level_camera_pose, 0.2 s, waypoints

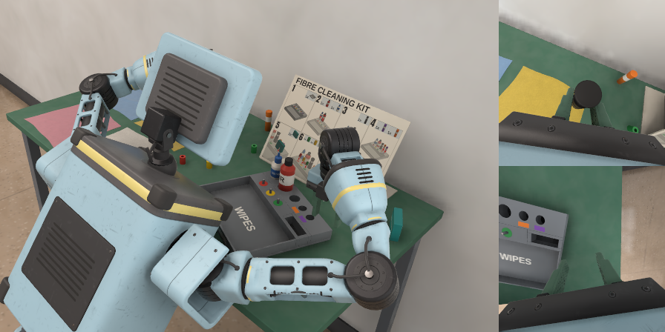R 231 769 937, 1 100 0, 77 0 -64, 52. L -71 776 1594, 36 77 54, 84 0 -55, 29. Base. Camera 920, 3 56 83, 100 -6 0
R558692484501600500577500436052 L482694649536577554584500445029 B500500500

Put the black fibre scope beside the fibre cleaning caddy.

L486694628539576551580499440000
